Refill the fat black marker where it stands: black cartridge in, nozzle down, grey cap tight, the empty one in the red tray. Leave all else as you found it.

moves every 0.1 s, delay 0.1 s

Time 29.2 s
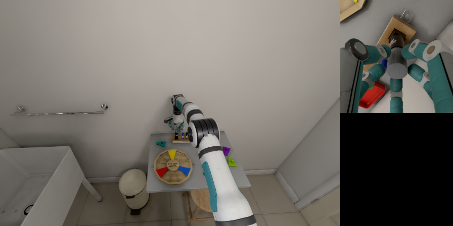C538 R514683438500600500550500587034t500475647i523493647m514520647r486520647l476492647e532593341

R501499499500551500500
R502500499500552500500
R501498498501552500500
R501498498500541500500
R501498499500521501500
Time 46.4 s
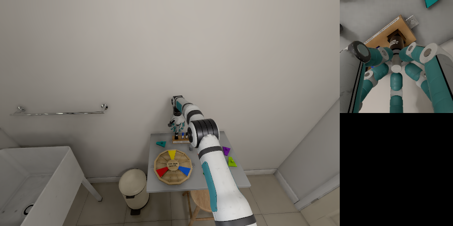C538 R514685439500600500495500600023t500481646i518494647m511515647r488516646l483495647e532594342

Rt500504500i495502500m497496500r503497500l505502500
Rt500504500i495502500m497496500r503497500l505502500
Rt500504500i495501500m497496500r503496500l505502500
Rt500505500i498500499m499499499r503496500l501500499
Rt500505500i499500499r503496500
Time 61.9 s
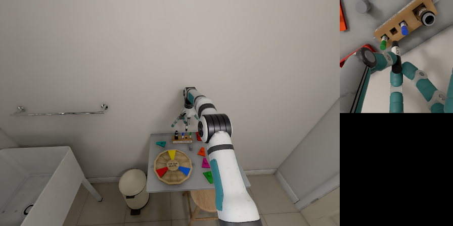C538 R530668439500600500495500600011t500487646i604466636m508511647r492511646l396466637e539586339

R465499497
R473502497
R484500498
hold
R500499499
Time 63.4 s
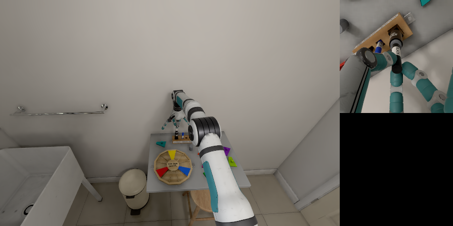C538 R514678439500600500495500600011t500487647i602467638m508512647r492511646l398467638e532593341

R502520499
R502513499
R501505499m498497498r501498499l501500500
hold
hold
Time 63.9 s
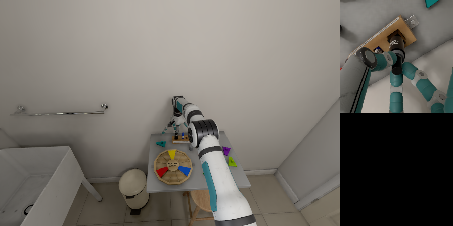C538 R514686439500600500495500600011t500487646i602467638m508511647r492511646l399467638e532595342

Rt500499500i499500501m501500500r498501501l501500501
Rt500481506i495502503m512516506r487517507l504502503
R501500498t500456508i490503506m526536507r472539507l510504506
Rt500437502i486504507m537551502r462553501l513505507
Rt500451497i488504506m533545495l512504506
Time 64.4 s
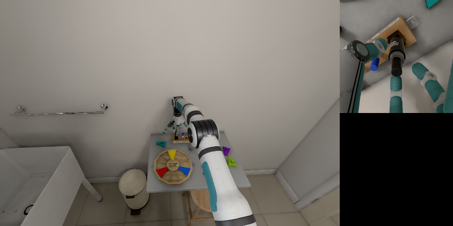C538 R514686439500600500495500600070t500456654i595469642m525534654r474535654l405469642e532595342

Rt500467493m522530493r482526494
Rt500485495m511515494r490514494
Rt500491496
hold
hold
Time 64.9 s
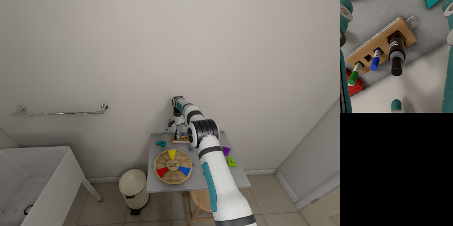C538 R514686439500600500495500600158t500411647i586472647m553572647r447572647l414472647e532595342

R501488499t500508500i497501500m498497500r502498500l503501500
R502476498500499500500t500512500i493502500m496494500r504494500l507502500
R507471494500495500500t500512500i491503500m494492500r506492500l509503500
R513475490500491500500t500508500i490503500m494492500r506492500l510503500
R518484486500486500500t500506500i490503500m494492500r506492500l510503500
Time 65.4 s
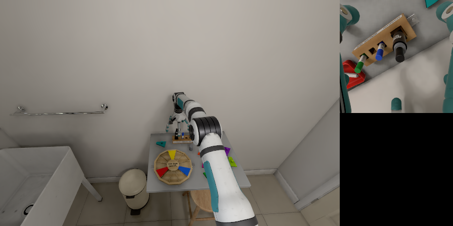C538 R517676437500600500488500599140t500424647i575476647m547564647r453564647l425476647e534587339

R521494483500483500500t500504500i490503500m494492500r506492500l510503500
R522499482500482500500t500504500i490503500m493491500r506491500l510503500
R522499482500482500500t500505500i490503500m493491500r506491500l510503500
R522499482500482500500t500506500i490503500m493491500r506491500l510503500
R523499481500482500500t500507500i490504500m493491500r506491500l510503500
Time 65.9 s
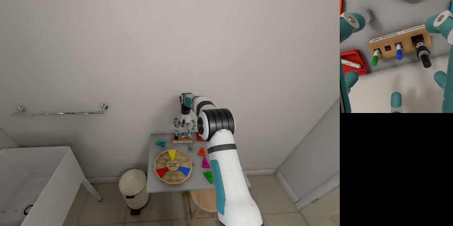C538 R528675428500600500455499590114t500432647i560480647m537551647r463551647l440480647e539575333

R523499482500482500500t500508500i490504500m493491500r507491500l511503500
R521500483500482500500t500508500i489504500m493490500r507491500l511504500
R519503484500482499500t500508500i489503500m493490500r507491500l511504500
R516506487500482499500t500508500i489503500m493490500r507491500l511504500
R513511490499482500500t500509500i489503500m493490500r507490500l511504500
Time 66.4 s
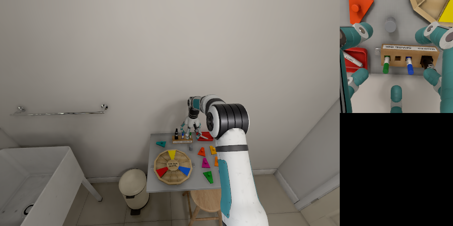C538 R538676420500600501427500569083t500444647i545485647m527537647r472538647l455486647e543567328

R509516493499482500500t500510500i489504500m496494500r507490500l511504500
R505521496500482500500t500511500i494502500m497496500r503495500l506502500
R502524498501482500500t500511500i495502500m498497500r503496500l505501500
R501526498500482500500t500511500
R500525499500482500500t500507498i488504496m493490496r508490496l512504496
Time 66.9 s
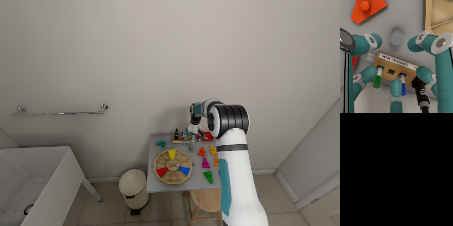C538 R541689418500600500408500540058t500461647i534489647m521529647r479529647l466489647e544571331

R500524500500483500500t500501500i499500500m499499500r500500499l501500500
R500522499500485500500t500501500i500500499m500499500r500501500l499500500
R501517499501488500500i505498501m503504501r497504501l495498501
R501511499501491500500m502502501
R501505499t500501500
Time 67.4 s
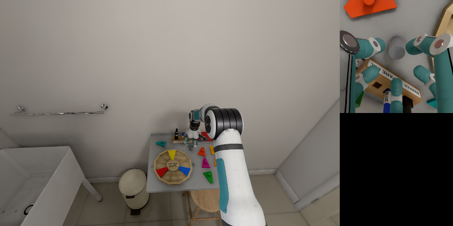C538 R541700418500600500401500514053t500464646i532489646m520528646r480528646l467489646e544577335

hold
hold
hold
R501509499t500503500i497501500m497497499r501498500l503501500
R501518499t500504500i496502500m496496499r502497500l504502500
R501522499t500504500m497496500l504502500
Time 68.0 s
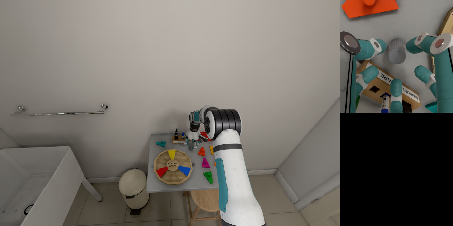C538 R541703418500600500401500514051t500467646i532489646m520527646r480527646l468489646e544578336

R501518499t500504500i496501500m498496500r502497500l504502500
R501511498t500504500i496501500m498497500r502497500l504501500
Rt500503499i496501499m497496499r503497499l505501499
R500499499t500512495i483506492m489486492r510486492l517505492
Rt500500501i499500500m500500501r501499500l501500500
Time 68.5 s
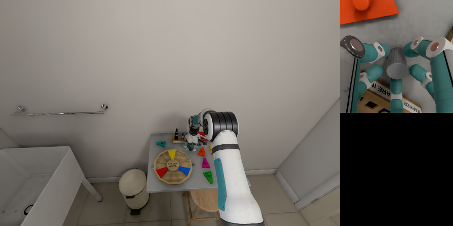C538 R541710418500600500401500514033t500475645i523493644m514519645r486520644l478493645e544583338

Rt500504499i494502498m496495498r503495498l506502498
Rt500495503i508497504m505507504r496506504l492498504
Rt500499501i504499503m502502502r497503503l496499502
Rt500502501i501500502m500500502r499501502l500500502
Ri496501501m498497501r502498501
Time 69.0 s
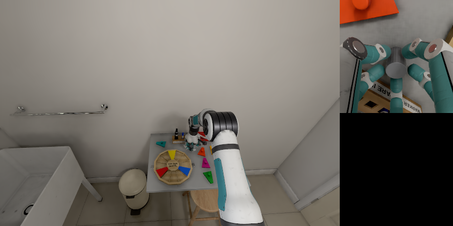C538 R541710418500600500401500514034t500475646i524492647m514520647r485521646l476492646e544583338

Rt500504500i495502500m497496500r503497500l504501500
Rt500504500i495502500m497496500r503496500l505501500
Rr503496500l504501500
Rt500502499i496501498m497496498r502497499l503501499
Rt500504497i492502496m495492495r504494496l507502496
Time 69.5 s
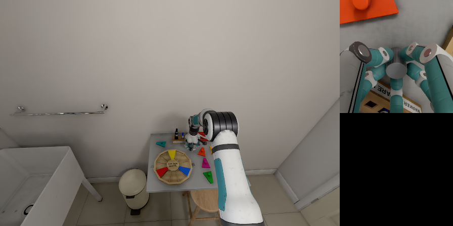C538 R541710418500600500401500514024t500480647i519494647m511516647r488517647l481494647e544583338

R501498499t500505497i491503495m494491494r504494495l508503495
R501489499500499500500m495492495r504495496
R501479499500498500500m495493496
R501472499500493500500r503496498
R501469499500487500500m496493496l507502496
